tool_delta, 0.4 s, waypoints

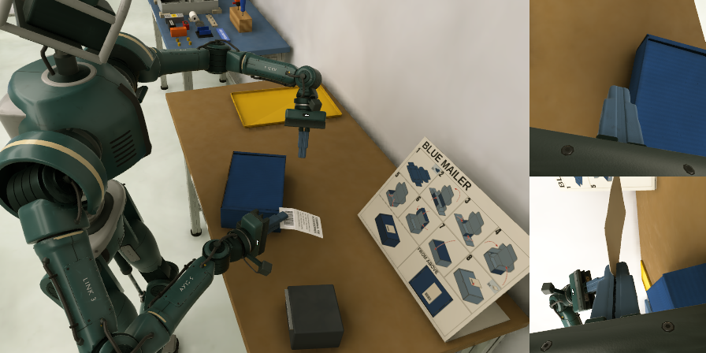R 77 771 731, 72 9 68, -7 100 -6, 0. L 138 730 943, -4 82 -57, -100 0 6, 0. Base. Camera 1763, 3 66 75, 100 -4 0

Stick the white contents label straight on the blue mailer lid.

R359490596499520502499 L500500500500500500501 B500500500
